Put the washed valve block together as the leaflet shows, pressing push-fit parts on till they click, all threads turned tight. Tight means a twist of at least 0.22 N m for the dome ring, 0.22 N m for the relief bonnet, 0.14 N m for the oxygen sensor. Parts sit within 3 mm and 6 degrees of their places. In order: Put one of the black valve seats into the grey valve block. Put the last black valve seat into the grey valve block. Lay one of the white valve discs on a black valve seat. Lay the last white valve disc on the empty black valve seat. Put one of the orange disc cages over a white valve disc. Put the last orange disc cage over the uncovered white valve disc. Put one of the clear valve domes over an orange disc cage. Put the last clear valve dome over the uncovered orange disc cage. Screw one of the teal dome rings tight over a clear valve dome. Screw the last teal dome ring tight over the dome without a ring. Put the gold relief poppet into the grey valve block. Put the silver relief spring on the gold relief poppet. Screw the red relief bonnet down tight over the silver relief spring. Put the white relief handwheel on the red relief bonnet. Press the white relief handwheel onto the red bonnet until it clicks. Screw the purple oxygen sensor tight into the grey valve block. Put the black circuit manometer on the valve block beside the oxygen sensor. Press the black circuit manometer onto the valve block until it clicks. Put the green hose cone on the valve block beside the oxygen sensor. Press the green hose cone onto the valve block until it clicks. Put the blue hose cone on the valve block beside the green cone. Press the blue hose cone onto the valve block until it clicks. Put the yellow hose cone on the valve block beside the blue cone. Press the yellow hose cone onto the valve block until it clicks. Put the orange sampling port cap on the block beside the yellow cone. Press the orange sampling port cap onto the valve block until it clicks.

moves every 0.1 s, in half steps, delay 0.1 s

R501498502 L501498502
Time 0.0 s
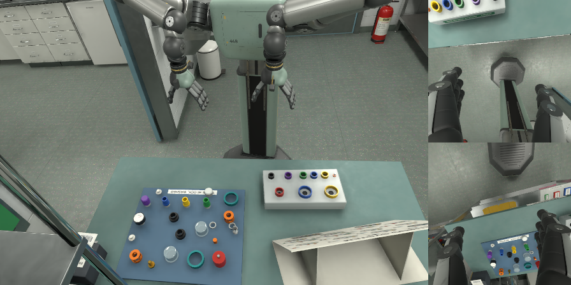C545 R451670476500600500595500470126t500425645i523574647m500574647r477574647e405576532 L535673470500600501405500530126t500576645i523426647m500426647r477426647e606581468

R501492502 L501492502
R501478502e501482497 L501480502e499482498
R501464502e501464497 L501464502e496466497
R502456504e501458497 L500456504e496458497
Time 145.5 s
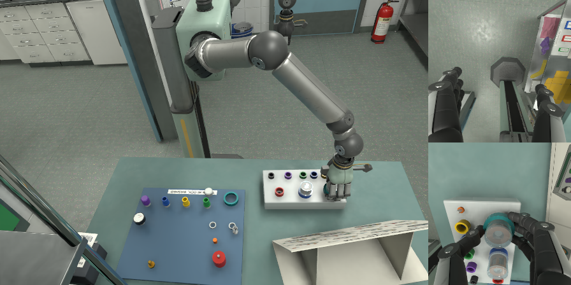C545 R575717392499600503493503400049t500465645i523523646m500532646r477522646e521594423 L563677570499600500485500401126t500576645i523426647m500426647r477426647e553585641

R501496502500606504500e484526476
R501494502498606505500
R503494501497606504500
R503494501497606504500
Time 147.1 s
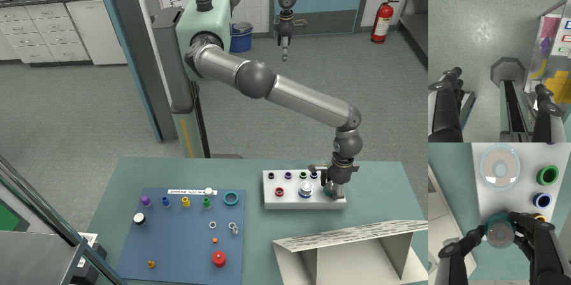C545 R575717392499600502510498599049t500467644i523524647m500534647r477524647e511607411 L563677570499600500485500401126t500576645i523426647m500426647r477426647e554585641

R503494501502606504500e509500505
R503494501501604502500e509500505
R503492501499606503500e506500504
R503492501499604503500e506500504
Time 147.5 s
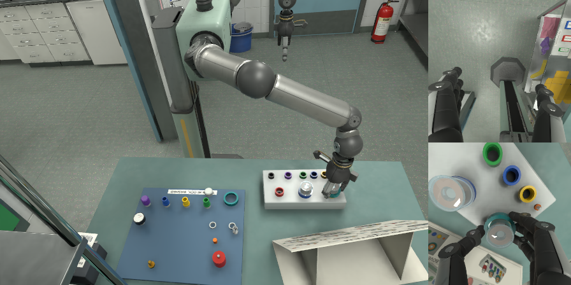C545 R575717392499600503578499562049t500466644i523524647m500533647r477523647e512607411 L563677570499600500485500401126t500576645i523426647m500426647r477426647e554585641

R502494499501604502500e506500504
R502494499501606502500e504498503
R502494499499606503500
R503494501499604503500e505504502
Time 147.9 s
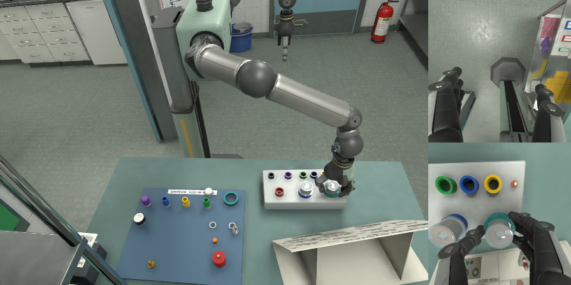C545 R575717392498600503599502488049t500466645i523523647m500532647r477523647e512607411 L563677571499600500485500401126t500576645i523426647m500426647r477426647e553585641

R503494501499606503500
R503492501499606503500
R501492502498592501500
R501494502498570501500
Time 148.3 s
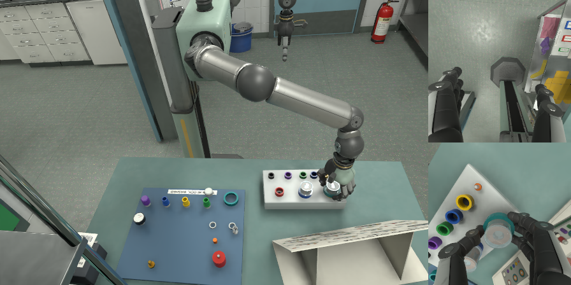C545 R575717392498600503569504427049t500465645i523522647m500532647r477522647e512610410 L563677570499600500485500401126t500576645i523426647m500426647r477426647e553585641

R501492502500544500500
hold
hold
Ri500489497m500487497r500490497
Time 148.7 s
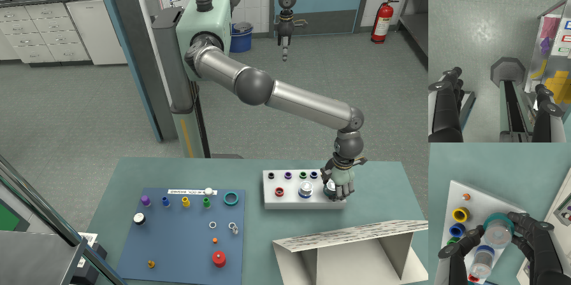C545 R575717392498600504539504408049t500465645i523522647m500532647r477522647e510611409 L563677570499600500485500401126t500576645i523426647m500426647r477426647e553585641

Rt500510498i500495499m500494499r500495499
Rt500499500i500499500m500500501r500499500
Ri500501500m500501500r500501500
R502494504
Rt500501500i500501500m500501500r500501500
Rt500499500i500502500m500502500r500501500
Rt500496500i500506500m500505500r500506500
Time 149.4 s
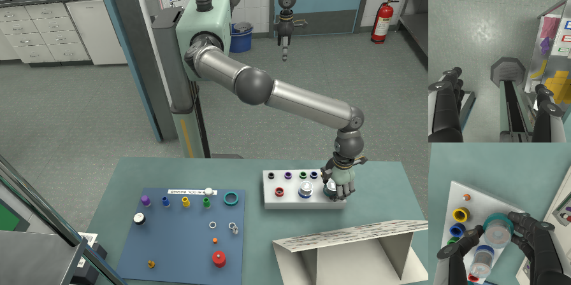C545 R575717392499600503539504408053t500462645i523524647m500533647r477524647e510611409 L563677570499600500485500401126t500576645i523426647m500426647r477426647e553585641

Rt500492500i500512500m500507500r500513499
Ri500513499m500505499r500517498
Rt500497499m500502499r500510499
Rt500501500r500504500
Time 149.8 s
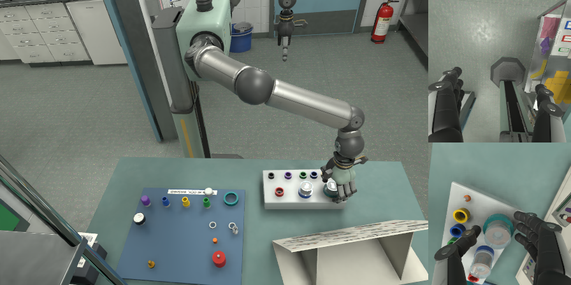C545 R576717392499600504540504408065t500456645i523536647m500539647r477538646e511611409 L563677570499600500485500401126t500576645i523426647m500426647r477426647e553585641

Rt500503500i500502500r500499501
Rt500503500
Rt500503500r500499500
R498496501500494500500
R498496501499484498500
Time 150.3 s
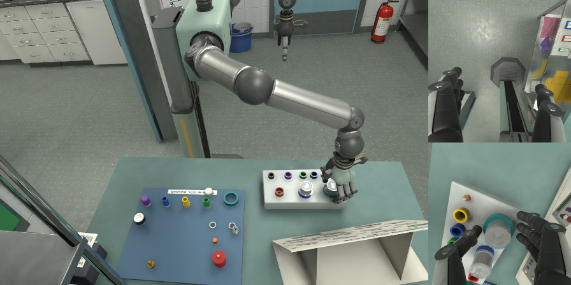C545 R575717392499600504540504408063t500459645i523539646m500539646r477538647e510611409 L563677570499600500485500401126t500576645i523426647m500426647r477426647e553585641

R499498503499466498500
R497498504499446498500
R497496504501426497500
R497496504500408496500
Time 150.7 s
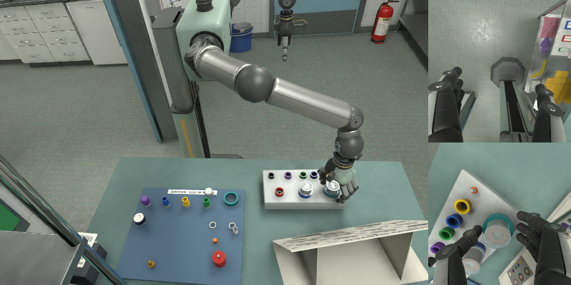C545 R575717392499600503561503421062t500459645i523539646m500539646r477538647e511610410 L563677570499600500485500401126t500576645i523426647m500426647r477426647e553585641

R496498502500396496500
R496498502500392496500
R497498504500392496500
R498498501500392496500
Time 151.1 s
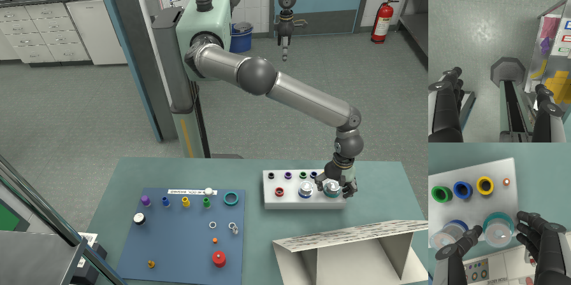C545 R575717392499600503600501493062t500459645i523539646m500539646r477538647e513606412 L563677570499600500485500401126t500576645i523426647m500426647r477426647e553585641

R497498504500394496500
R497498504500394496500
R496498502500392496500
R498498501500392496500e525478526
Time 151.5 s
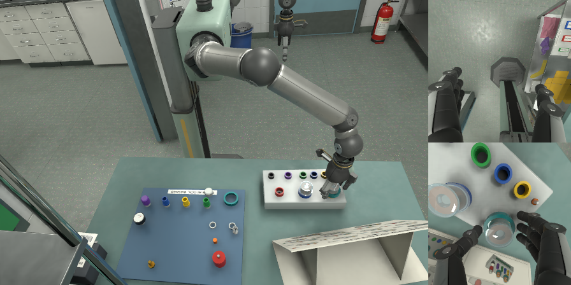C545 R575717392499600503580499559062t500459645i523539646m500539646r477538647e515601415 L563677570499600500485500401126t500576645i523426647m500426647r477426647e553585641

R496498502501392497500
R497496504500394496500
R499496503502394495500e508498507
R498496501502394495500e504504500
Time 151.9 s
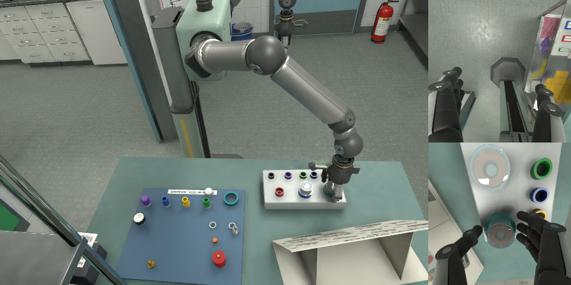C545 R575717392499600503502497600062t500459645i523539646m500539646r477538647e519596420 L563677570499600500485500401126t500576645i523426647m500426647r477426647e554585641

R496498500500394496500e504506500
R496498502500392496500e505504502
R499498503500394496500e505504502
R499498503500392496500e504504500
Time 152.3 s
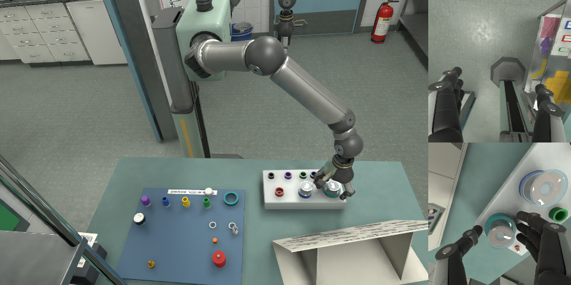C545 R575717391499600503430497571062t500459645i523539646m500539646r477538647e519596420 L563677570499600500485500401126t500576645i523426647m500426647r477426647e553585641

R499498503500392496500e505504502
R498498501502392495500e505504502
R498496501502392495500e506502504
R496496502500392496500e505502502
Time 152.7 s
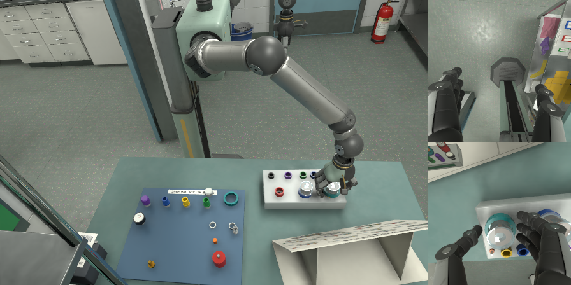C545 R575717391499600503400499498062t500459645i523539646m500539646r477538647e519596420 L563677570499600500485500401126t500576645i523426647m500426647r477426647e554585641

R497496504500394496500e505504502
R497498504500392496500e505504502
R499498503500392496500e504506500
R499496503502392495500e504504500
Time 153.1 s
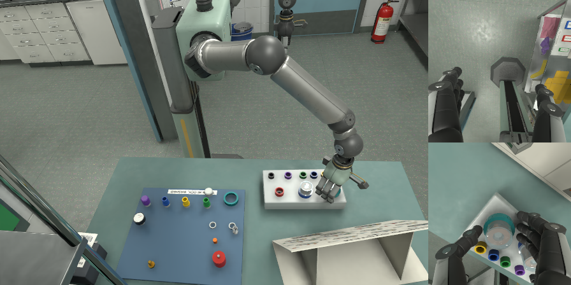C545 R575717392499600503432501427062t500459645i523539646m500539646r477538647e519596420 L563677570499600500485500401126t500576645i523426647m500426647r477426647e553585641

R496498502502392495500e510500506
R496498502500394496500
R499498503500404496500
R499496503501418497500
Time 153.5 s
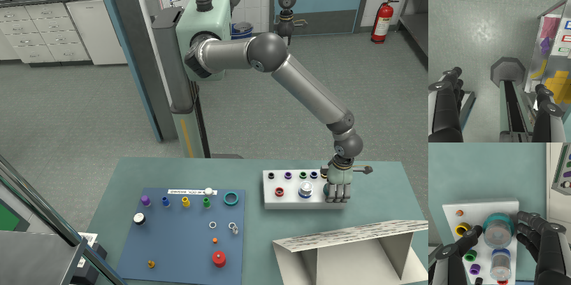C545 R575717391499600503504503400062t500459645i523539646m500539646r477538647e521595422 L563677570499600500485500401126t500576645i523426647m500426647r477426647e554585641

R496498502501440497500t500504500i500496500m500496500r500496500
R496498502501462497500t500507500i500493500m500493500r500493500
R498498501499478498500t500510500i500490500m500490500r500490500
Rt500512500i500489500m500489500r500489500
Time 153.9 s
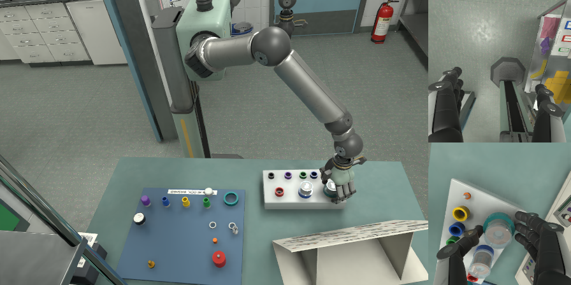C545 R575717392499600503544503410054t500463645i523534647m500534646r477534647e523593425 L563677570499600500485500401126t500576645i523426647m500426647r477426647e553585641

Rt500499500i500488500m500501500r500488500
Rm500501500
R498498501i500499500
Rt500509498i500500499m500496499r500500499
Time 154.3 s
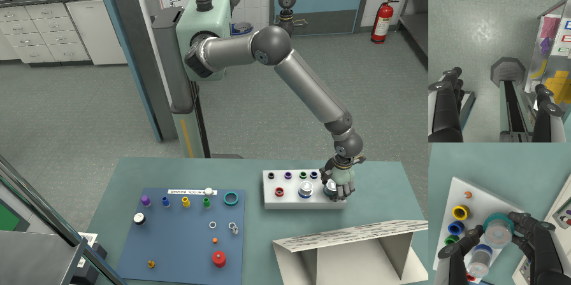C545 R575717391499600503545503411054t500462646i523524647m500534647r477523647e524593426 L563677571499600500485500401126t500576645i523426647m500426647r477426647e553585641

Rt500519496i500496498m500492499r500496498
Rt500526493i500491497m500488498r500492497
R498496501500500500500i500490497m500488498r500490497
Ri500489497m500487497
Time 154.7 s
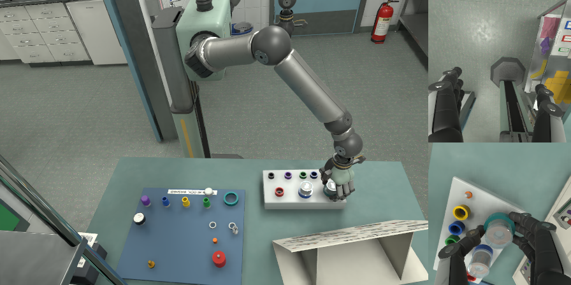C545 R575717392499600503545503411050t500466645i523525646m500533647r477524646e524592426 L563677571499600500485500401126t500576645i523426647m500426647r477426647e553585641

hold
hold
R498496501500522500500e495510489
R500496500499548503500
R500496500499574503500
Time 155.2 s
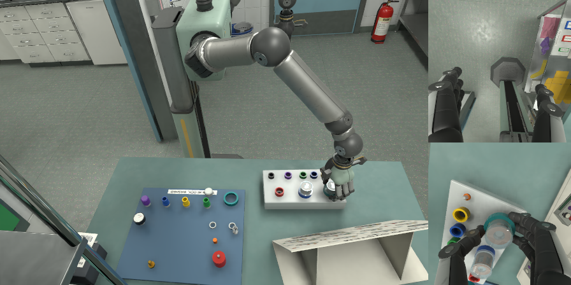C545 R575717392499600503535503406049t500466645i523524646m500533646r477524646e523593425 L563677571499600500485500401126t500576645i523426647m500426647r477426647e553585641

R500496500499594503500
R500496500499604503500
R500496500498606505500
R500496500498606505500
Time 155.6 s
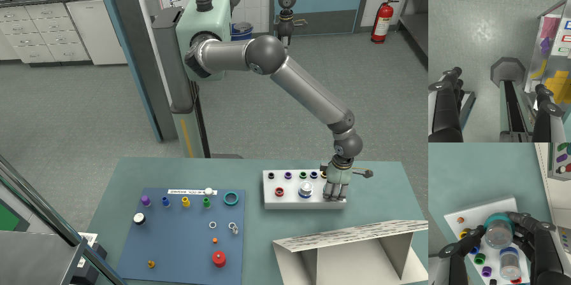C545 R575717392499600503475503403049t500466645i523524646m500533646r477524646e519596420 L563677571499600500485500401126t500576645i523426647m500426647r477426647e553585641

R500496500497606504500e485526478
R502494499499608503500
R502494499499606503500
R502494499498606505500
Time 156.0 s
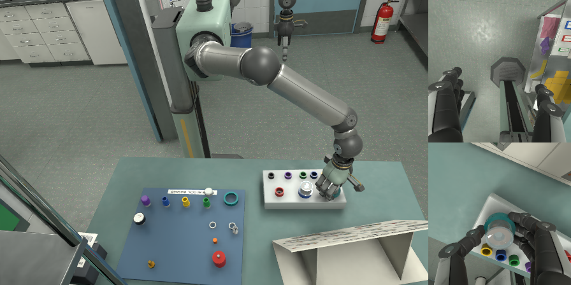C545 R575717392499600504409501458049t500466645i523524646m500533646r477524646e515600415 L563677570499600500485500401126t500576645i523426647m500426647r477426647e553585641

R502494499498608505500
R502494499498606505500m500486497r500488496
R502494499498608505500
R500494500500608504500
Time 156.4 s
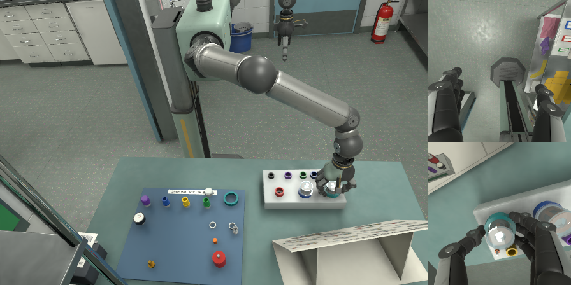C545 R575717392499600503406498535049t500467644i523525646m500534647r477525647e513605412 L563677571499600500485500401126t500576645i523426647m500426647r477426647e553585641

R500494500500608504500t500520495m500484497e504512498
R500494500500608504500e511504504
R501494502498608505500e512500506
R501494502500608504500e512500506
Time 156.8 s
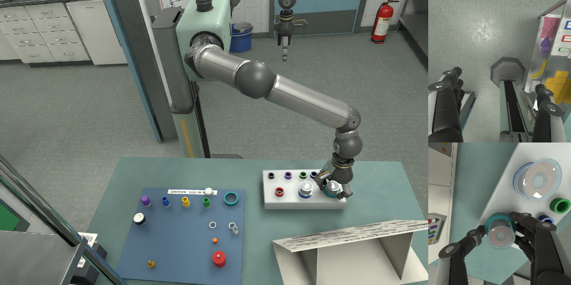C545 R575718392500600503461497592049t500468644i523525647m500534647r477525647e511607411 L563677570499600500485500401126t500576645i523426647m500426647r477426647e553585641

R501494502502606504500
R501494502502606504500e509502505
R503494501502606504500
R503492501500606504500e512502506
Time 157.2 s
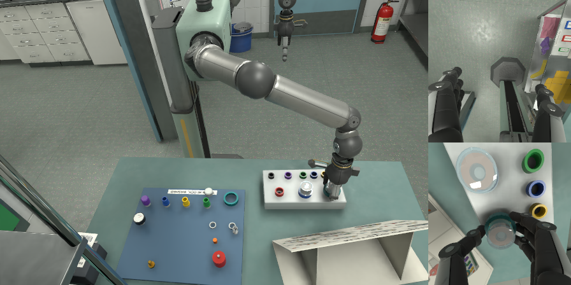C545 R575718392499600503538498593049t500467644i523525647m500534647r477524646e511607411 L563677570499600500485500401126t500576645i523426647m500426647r477426647e553585641

R503494501502606504500e510496506
R503494501501606502500
R503492501499608503500e503502501
R503494501499608503500e507494506
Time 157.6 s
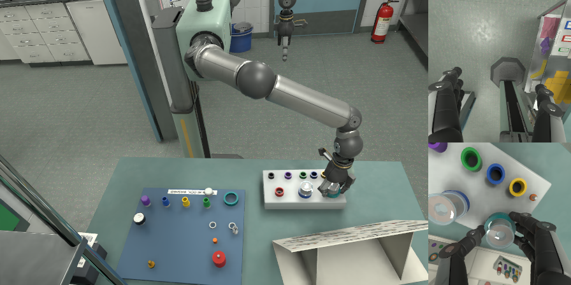C545 R575718392498600503592500538049t500467644i523525647m500534647r477524646e512608411 L563677571499600500485500401126t500576645i523426647m500426647r477426647e553585641

R503494501499604503500
R503494501500586500500e504506500
R503494501500560500500e506498504
R503494501500532500500m500486497r500491498
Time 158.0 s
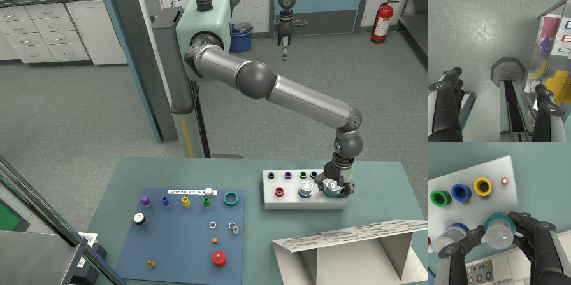C545 R575718392498600503597502476049t500466645i523524646m500533647r477523646e512608411 L563677570499600500485500401126t500576645i523426647m500426647r477426647e554585641

hold
R503494501499502498500
hold
hold
R499498503500500500500
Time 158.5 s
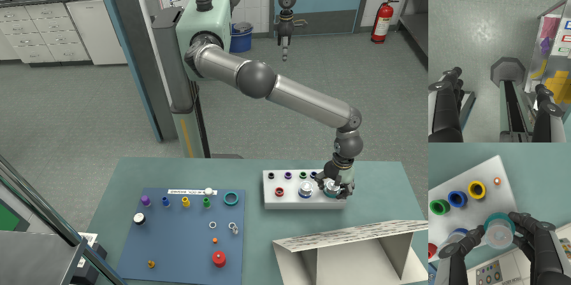C545 R575718392498600503592503462049t500466645i523524646m500533647r477523646e512608411 L563677570499600500485500401126t500576645i523426647m500426647r477426647e554585641

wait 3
Rt500519495i500491497m500488497r500492498
Rt500508499i500496499m500495499r500497499
Rt500499500i500501500m500501500r500501500
hold
Ri500501500m500501500r500501500
Rt500500499i500501500m500501500r500501500
Rt500499500i500503500m500502500r500503500
Rt500495500i500508500m500506500r500508500
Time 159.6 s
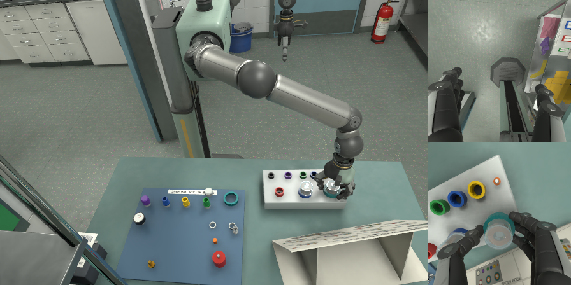C545 R575718392498600503592503462054t500463645i523525647m500534647r477525646e512608411 L563677570499600500485500401126t500576645i523426647m500426647r477426647e554585641

Rt500492500i500514500m500506500r500515500
Rt500494500i500511500m500504500r500512500
R496496502t500498500i500506500m500501500r500507500
Rt500501500m500499500
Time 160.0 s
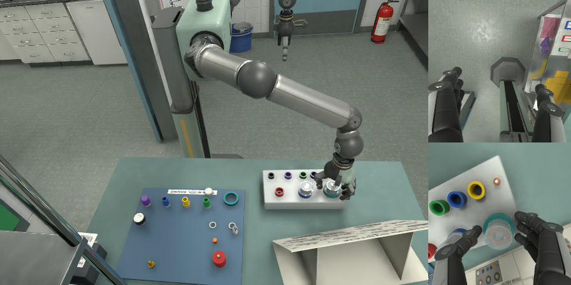C545 R575718392498600503592503462064t500458645i523537647m500540647r477537646e512608411 L563677570499600500485500401126t500576645i523426647m500426647r477426647e554585641

Rt500503500
R499496503499490498500
R503494501499478498500
R501494502501462497500
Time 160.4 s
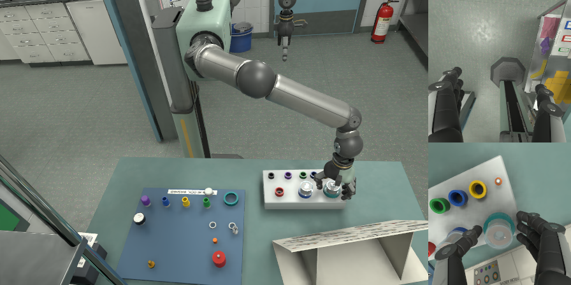C545 R575717392499600503594502467062t500459645i523538647m500539647r477539646e512607411 L563677570499600500485500401126t500576645i523426647m500426647r477426647e554585641

R499496503501444497500
R496498502501426497500
R498498501500412496500
R497498504500404496500
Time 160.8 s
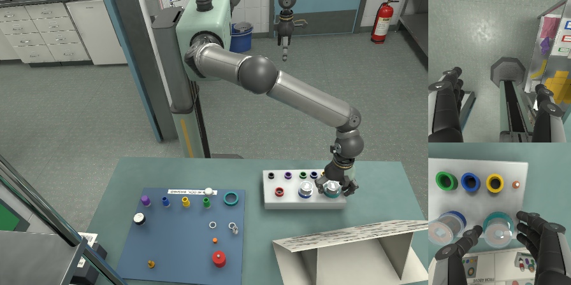C545 R575717392499600503599501512062t500460645i523538647m500539647r477539646e513605412 L563677570499600500485500401126t500576645i523426647m500426647r477426647e554585641

R496498502500404496500
R498496501500414496500
R496498502501428497500t500501500i500499500m500499500r500499501
R497498504499446498500t500505500i500495500m500495500r500496501
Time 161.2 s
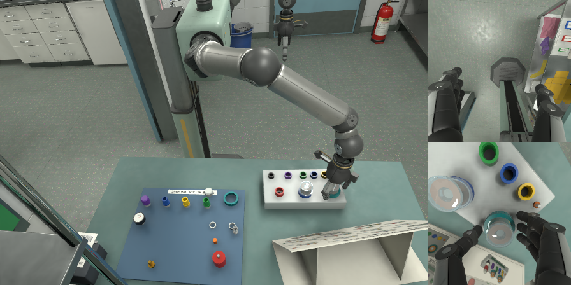C545 R575717391499600503570498572062t500460645i523538647m500539647r477539646e515601415 L563677570499600500485500401126t500576645i523426647m500426647r477426647e554585641

R497498504499464498500t500508500i500492500m500492500r500492500
R499496503500480500500t500511500i500490500m500490500r500489500
Rt500512500i500489500m500489500r500488500
Rt500499500i500488500m500500499r500488500
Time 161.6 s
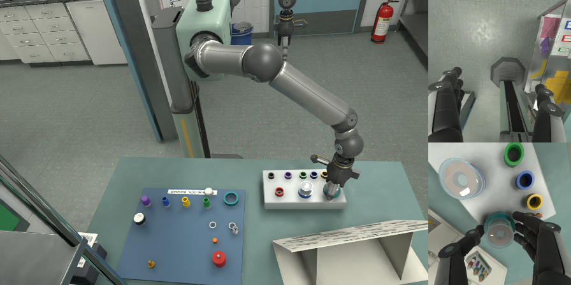C545 R575717392499600503550498586051t500465645i523530647m500534647r477530647e517599417 L563677570499600500485500401126t500576645i523426647m500426647r477426647e554585641

Ri500499500r500495500
Rt500504499i500498499m500497499r500499499
Rt500515497i500495498m500493499r500497499
Rt500522494i500490497m500489498r500493497
Rt500525493i500488497m500487498r500489497
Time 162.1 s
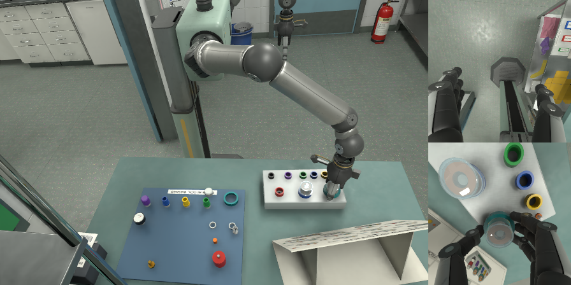C545 R575717392499600503551498586051t500465645i523526647m500534647r477524647e517599417 L563677570499600500485500401126t500576645i523426647m500426647r477426647e554585641

Rm500486498
hold
Rm500486497
hold
R499498503499502498500
R499498503500518500500
R499498503498540501500
